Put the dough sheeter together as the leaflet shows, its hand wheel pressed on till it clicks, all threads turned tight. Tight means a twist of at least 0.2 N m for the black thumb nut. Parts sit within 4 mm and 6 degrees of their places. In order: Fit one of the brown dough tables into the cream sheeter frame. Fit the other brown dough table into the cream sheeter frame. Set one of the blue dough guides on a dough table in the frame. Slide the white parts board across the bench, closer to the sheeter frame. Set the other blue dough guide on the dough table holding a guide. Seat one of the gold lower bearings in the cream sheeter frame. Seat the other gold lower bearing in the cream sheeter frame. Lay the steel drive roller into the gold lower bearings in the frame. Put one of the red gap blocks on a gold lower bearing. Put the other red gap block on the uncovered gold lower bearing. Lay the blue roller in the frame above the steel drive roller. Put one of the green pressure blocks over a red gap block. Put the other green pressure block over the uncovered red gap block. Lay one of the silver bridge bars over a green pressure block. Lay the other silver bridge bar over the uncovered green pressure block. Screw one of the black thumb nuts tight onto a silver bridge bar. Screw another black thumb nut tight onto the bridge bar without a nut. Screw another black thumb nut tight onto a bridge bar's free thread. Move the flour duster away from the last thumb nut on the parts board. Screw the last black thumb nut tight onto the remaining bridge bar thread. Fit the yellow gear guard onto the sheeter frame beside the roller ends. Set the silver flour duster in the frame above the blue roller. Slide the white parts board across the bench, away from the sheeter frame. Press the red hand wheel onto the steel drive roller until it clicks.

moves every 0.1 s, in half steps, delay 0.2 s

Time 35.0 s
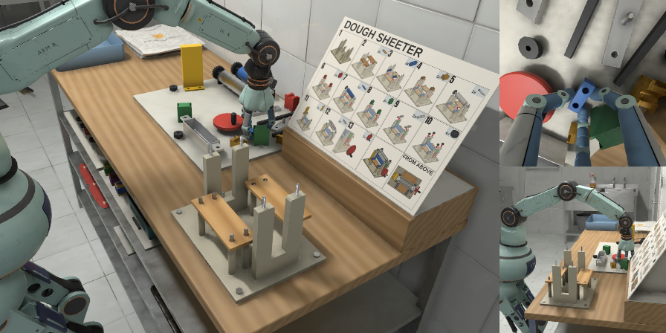C534 R508660528496599510550511414025t500477647i516510647m484510647e439562488

Rt500503499i496498498m503498498
Rt500506498i492495497m505496496
Rt500509497i489493496m508494495
Ri492495497m507495496
Rt500509497i496495498m506494497
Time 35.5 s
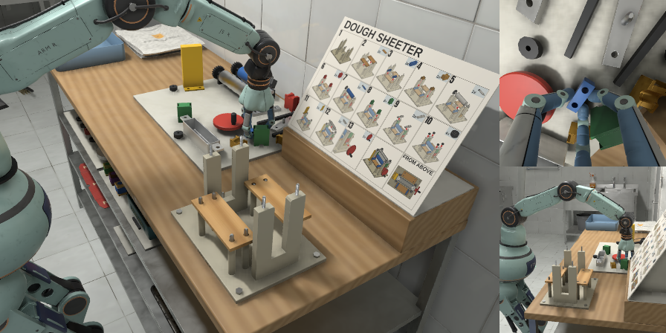C534 R508660528496599510550511414018t500478647i512508645m488508645e439562488

Rm504494497
Ri498494498m503494497
R500496500t500508497
R500480500m502493498
R500460500i495495497m505495497
R501440498
